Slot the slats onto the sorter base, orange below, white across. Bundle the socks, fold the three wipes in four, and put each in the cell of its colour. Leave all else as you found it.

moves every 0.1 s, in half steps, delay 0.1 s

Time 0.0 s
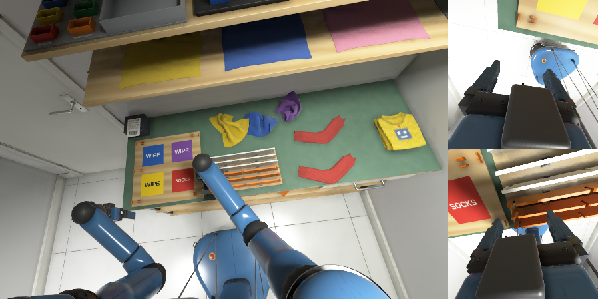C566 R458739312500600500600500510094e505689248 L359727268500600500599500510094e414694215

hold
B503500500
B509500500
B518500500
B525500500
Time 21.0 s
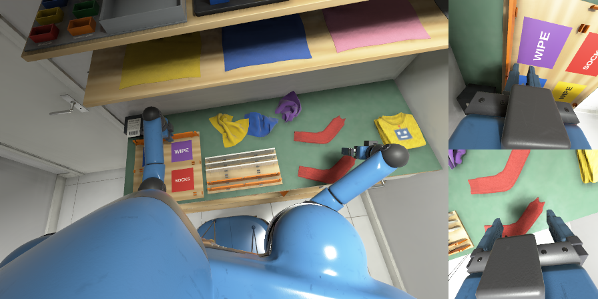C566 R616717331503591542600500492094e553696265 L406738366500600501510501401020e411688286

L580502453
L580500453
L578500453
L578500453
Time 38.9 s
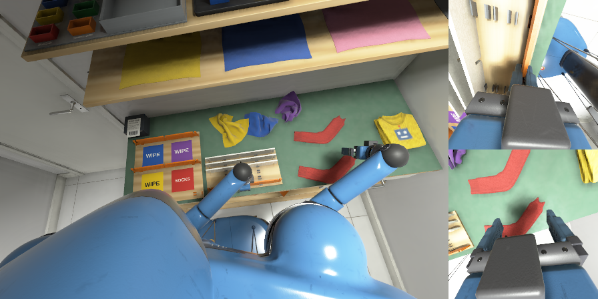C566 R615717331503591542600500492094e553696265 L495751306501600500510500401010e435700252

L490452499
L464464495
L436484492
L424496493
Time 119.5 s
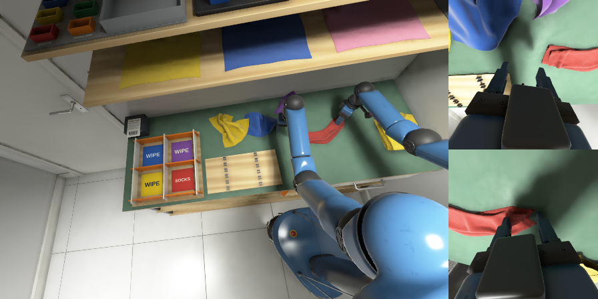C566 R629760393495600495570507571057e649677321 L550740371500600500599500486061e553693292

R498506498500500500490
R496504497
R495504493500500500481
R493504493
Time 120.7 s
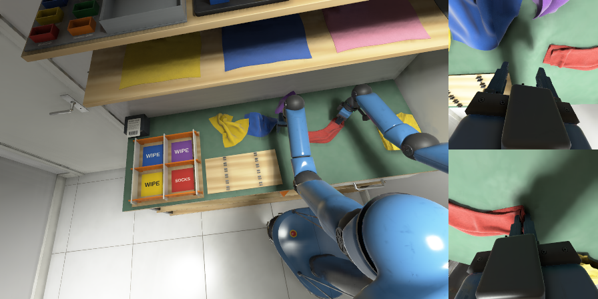C566 R626760390495600495569507572006e648680318 L550739370500600500599500486061e553693292

R497506493
R497508493
hold
R497506493500500500490
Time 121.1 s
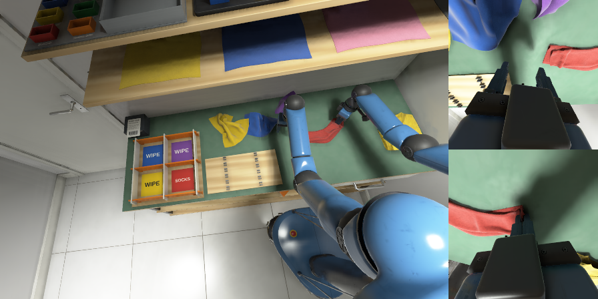C566 R626760390495600495569507572005e648681317 L550739371500600500599500486061e554693292

hold
hold
hold
R499498496500502498500
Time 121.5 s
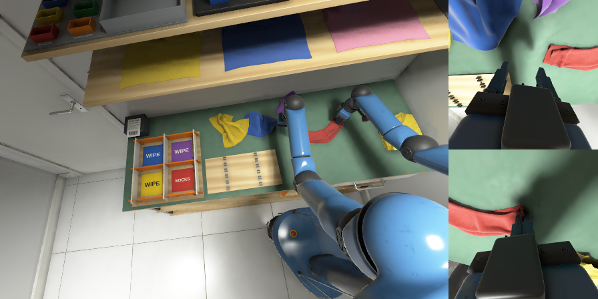C566 R625760389495600496569506572005e648681317 L550739370500600500599500486061e554693292

R497496493
R495488493503502496500
R495476493505504495500
R494470489505506495500
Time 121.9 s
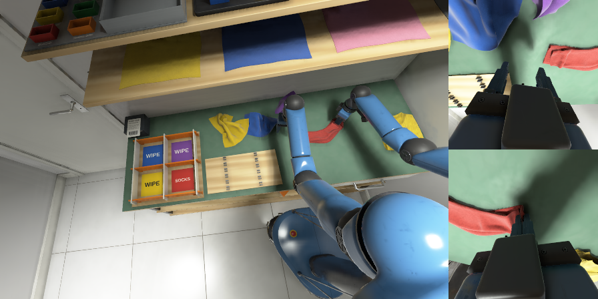C566 R624757388498600498571503570005e647684313 L550740371500600500599500486061e553693292

R490468488505506495500
R486470486505508493500
R482474485505510495500
R480476483505510495500
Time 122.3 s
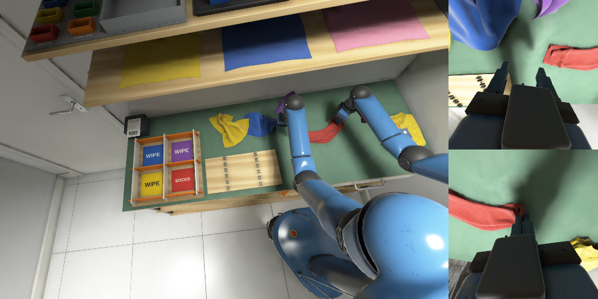C566 R621750385502600502575497566005e646688308 L550739371500600500599500486061e553693292

R478476483503510494500
R479480481503512494500
R477484480505514495500
R475486480505516493500
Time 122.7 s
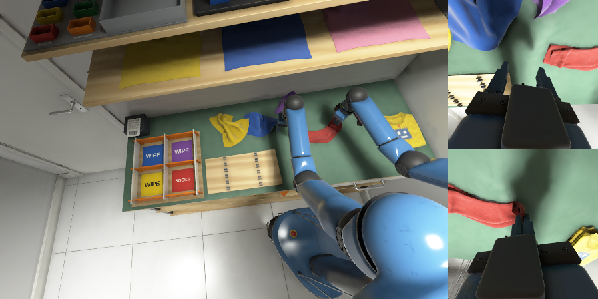C566 R616746381507600505581492559005e644689304 L550740371500600500599500486061e553693292

R473490480503516492500
R471494479503516494500
R473498480505516493500
R473502480505518493500
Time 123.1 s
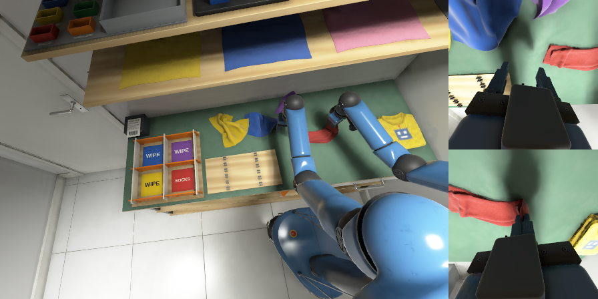C566 R610745376514599508587484546005e640690302 L550740371500600500599500486061e554693292

R470504481503518492500
R470508485503516492500
R470512485503516492500
R472516488503516492500
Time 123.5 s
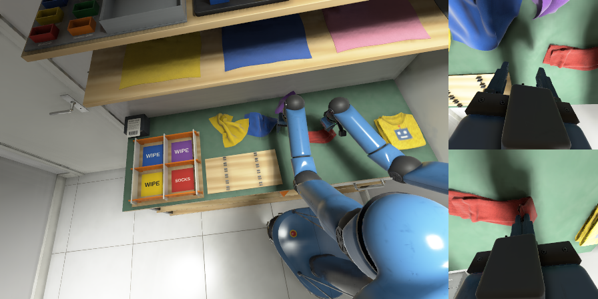C566 R604746373520598508591479536005e635689301 L550739371500600500599500486061e554693292

R474518488503516492500
R475522488503516494500
R477522490503512496500
R481522493501510496500
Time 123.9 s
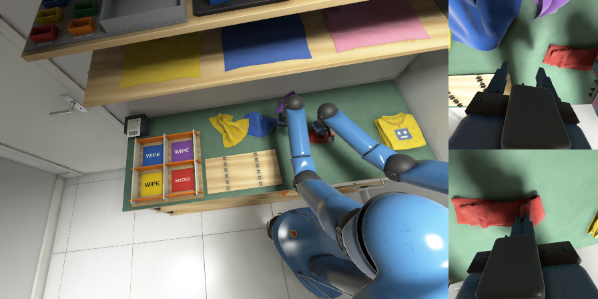C566 R598752370526596507593473524005e631686302 L550740371500600500599500486061e554693292

R483522493501510496500
R486516496501508496500
R492510497500504498500
hold
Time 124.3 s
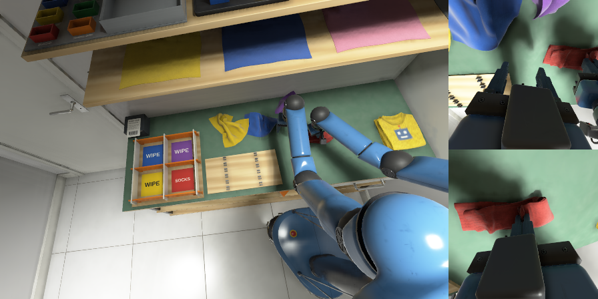C566 R595755370528596506594471520005e627683304 L550740371500600500599500486061e554693292

hold
R500500498
hold
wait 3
R500500500500500498523
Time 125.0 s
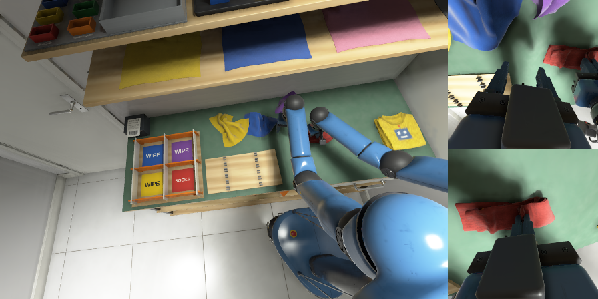C566 R595755369528596506594471520005e627683304 L550740371500600500599500486061e553693292

hold
R500498500
hold
hold
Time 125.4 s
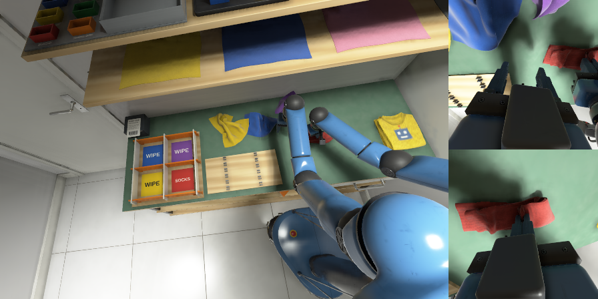C566 R595755369529596506593470520025e627683304 L550740371500600500599500486061e553693292

hold
hold
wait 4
R498490500
R494478499
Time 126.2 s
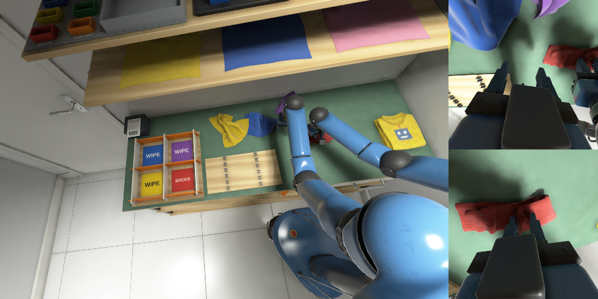C566 R595754369529595506593470520028e627683304 L550740371500600500599500486061e553693292

R492466499
R494456499500502502500
R508450501498500512500
R524450502497500520503
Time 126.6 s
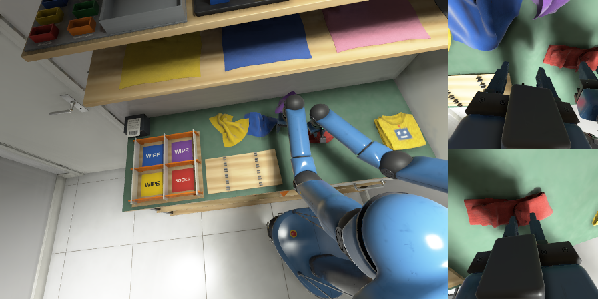C566 R594745370525597505595474520028e629685303 L550740371500600500599500486061e553693292

R538458502495500521500
R548468503495498519507
R558484505496498514500
R562496503497496510512
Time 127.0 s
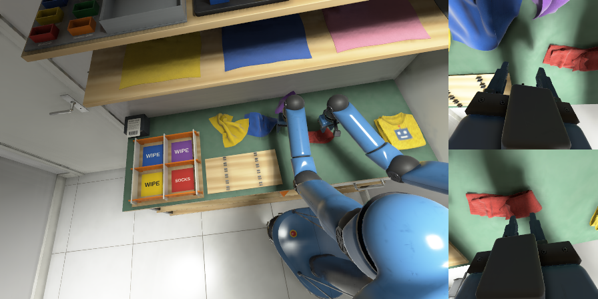C566 R605738370511599503597489521035e638690300 L550739371500600500599500486061e554693292

R562502503497496508500
R562502503499496506505
R564502504499496506500
R562504503497496508504
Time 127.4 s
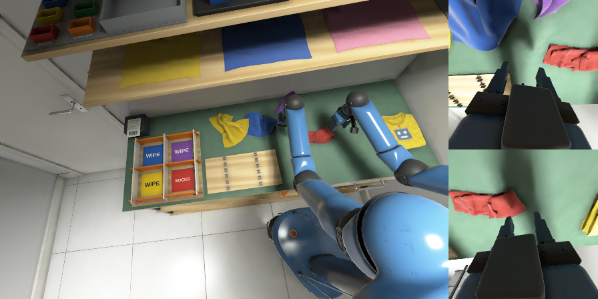C566 R619739371505600501597494525045e646694298 L550740371500600500599500486061e553693292

R556502502497498508500
R548502501499498506500
R536500501
R524500502500498502500
